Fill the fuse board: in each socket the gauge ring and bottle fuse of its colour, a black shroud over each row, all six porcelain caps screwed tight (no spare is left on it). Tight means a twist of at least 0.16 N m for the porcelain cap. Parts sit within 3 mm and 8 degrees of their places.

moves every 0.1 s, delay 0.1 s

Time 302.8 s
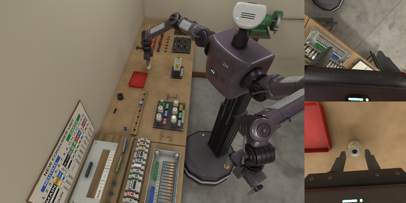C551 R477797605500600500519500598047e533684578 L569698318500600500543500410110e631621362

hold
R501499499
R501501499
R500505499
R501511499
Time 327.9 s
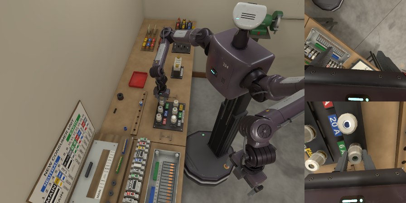C551 R503796494500600500405500530033e518700562 L569698317500600500543500410110e631621362

R501500500500520500500
R501500501500538500500
R501500501500548500500
R501500501500553500500
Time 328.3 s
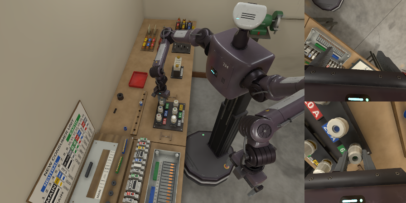C551 R503796494500600500423500564033e518701562 L569698317500600500543500410110e631621362

R501500501500555500500
R501500501500555500500e499501499
R501500501500555500500
R501500501500555500500
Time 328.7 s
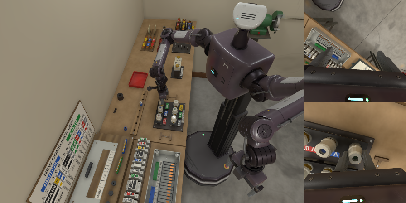C551 R503796494500600500506500600033e519702562 L569698317500600500543500410110e631621362

R501500501500555500500
R501500501500555500500
R501500501500555500500
R501500501500555500500
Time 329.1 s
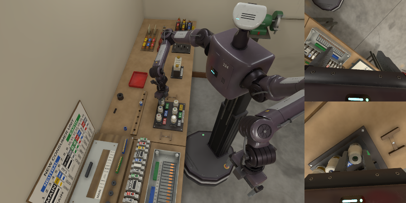C551 R503796494500600500578500562033e520704562 L569698317500600500543500410110e631621362

R501500501500555500500
R501500501500555500500
R501500502500555500500
R501500502500555500500
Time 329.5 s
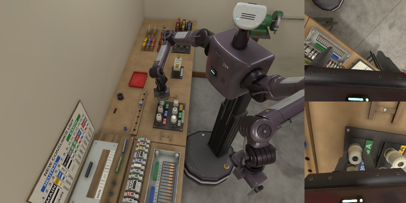C551 R502796494500600500600500494033e521705562 L569698317500600500543500410110e631621362

R502500502500555500500
R502500502500555500500e500501499
R502500501500555500500
R502500501500555500500
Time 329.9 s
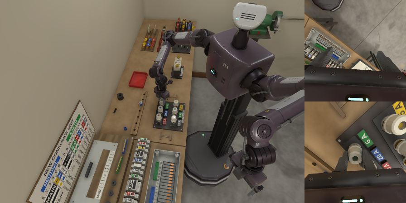C551 R502797494500600500563500422033e522706562 L569698317500600500543500410110e631621362

R502500501500551500500
R502500501500545500500
R502500501500528500500
R500500501500511501500
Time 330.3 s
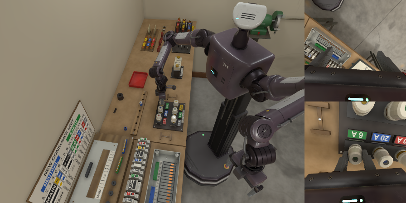C551 R503797494500600500498500400034e523708562 L569698317500600500543500409110e631621362

hold
hold
R500500501500501500510
hold
hold
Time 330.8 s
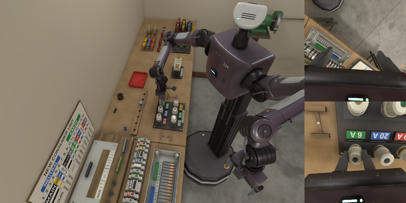C551 R503797494500600500494500400033e523708562 L569698317500600500543500410110e631621362

hold
R501498501
R501494501500498500500
R501489501500494501527
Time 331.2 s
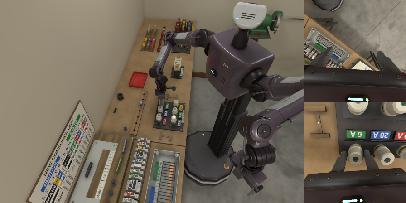C551 R503796494500600500494500400043e523708562 L569698317500600500543500409110e631621362

R501478502500490501500e494486503
R502468507500488500500e493475507
R505467522500491499500e503465518
R509470537500495499500
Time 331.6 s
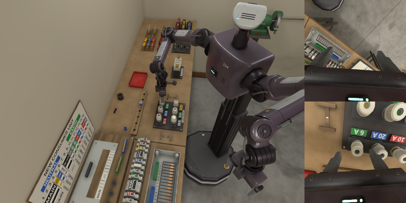C551 R503784498500600500510500400070e522697567 L569699317500600500543500410110e631621362

R512473547500499500500
R512476550500502500500
R511483547
R509490540
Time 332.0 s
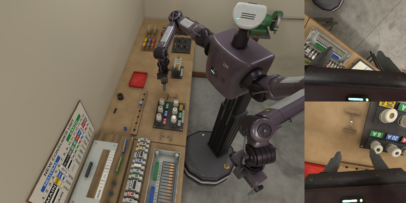C551 R507774517500600500509500400070e533681578 L569698318500600500543500409110e631621362

R505498526
R502503512
R501504504
hold
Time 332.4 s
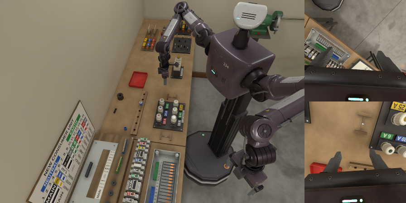C551 R509774526500600500509500400070e541668581 L569698317500600500543500410110e631621362

hold
hold
hold
hold
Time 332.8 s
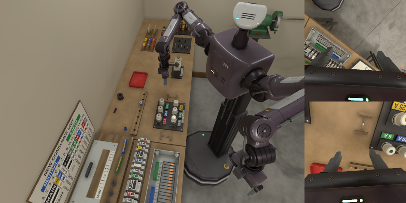C551 R509774526500600500509500400070e541668581 L569698318500600500543500409110e631621362

hold
hold
hold
hold
hold
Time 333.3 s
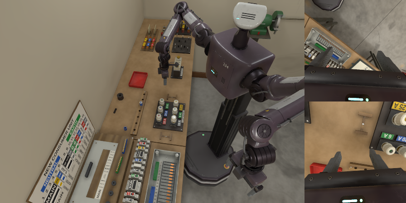C551 R509774526500600500509500400070e541668581 L569698317500600500543500410110e631621362

hold
hold
hold
hold
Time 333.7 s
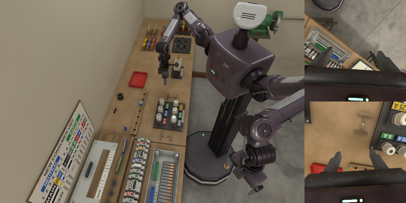C551 R509774526500600500509500400070e541668581 L569698317500600500543500410110e631621362

hold
hold
hold
hold
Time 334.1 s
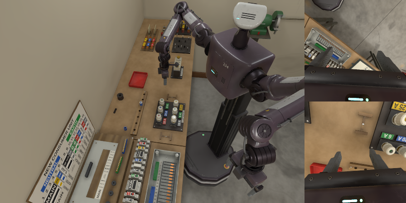C551 R509774526500600500509500400070e541668581 L569698317500600500543500410110e631621362

done
